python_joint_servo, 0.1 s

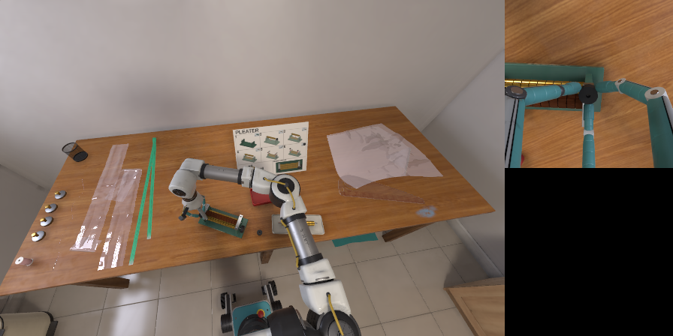R joints 104 3 -92 71 -83 91 -143, 544 155 897, 0 0 -100, 85 53 0, 24, tips 0 -19 198, 16 8 199, -16 9 198. Torso joints 250. Camera 163 -17 1764, 57 -12 -82, -20 -98 0
arm.servo_j([1.821, 0.046, -1.607, 1.247, -1.451, 1.581, -2.505])
arm.gripper.move(0.024)
arm.move_thumb(0.000, -0.019, 0.198)
arm.move_index(0.016, 0.008, 0.199)
arm.move_middle(-0.016, 0.009, 0.198)
torso.move(0.250)

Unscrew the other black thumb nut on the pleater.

arm.servo_j([1.825, 0.048, -1.614, 1.248, -1.444, 1.576, -2.210])
arm.gripper.move(0.025)
arm.move_index(0.017, 0.009, 0.199)
arm.move_middle(-0.017, 0.009, 0.198)
